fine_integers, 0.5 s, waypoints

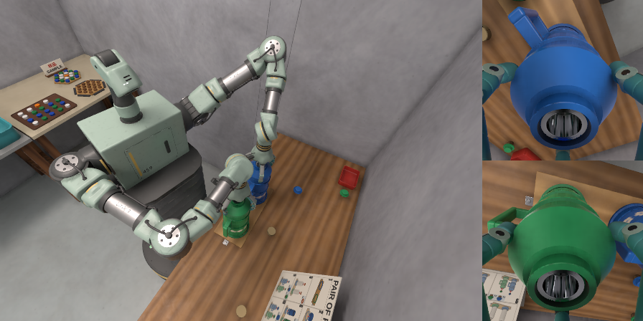R 362 153 234, 0 0 -100, 3 100 0, 104, tips 0 -60 147, 52 29 146, -52 29 147. L 311 346 235, 0 0 -100, -97 -26 0, 104, tips 0 61 147, 50 -29 147, -52 -30 147. Base. Camera 645 -158 1025, -42 47 -78, 71 70 4
36172,15346,23351,-479,-31401,-37,10373,0,-6029,14691,5231,2911,14642,-5191,2894,14655,31142,34576,23487,-24909,19117,9,10355,0,6105,14700,5042,-2932,14657,-5213,-2961,14663,0,0,0

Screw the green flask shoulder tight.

36193,15259,22283,-1876,-31357,-47,8912,0,-3961,14685,1940,1095,14236,-1903,1084,14156,31035,34708,22605,-21797,22587,127,8897,0,4033,14696,1932,-1147,14258,-2047,-1152,14255,1,-25,-5
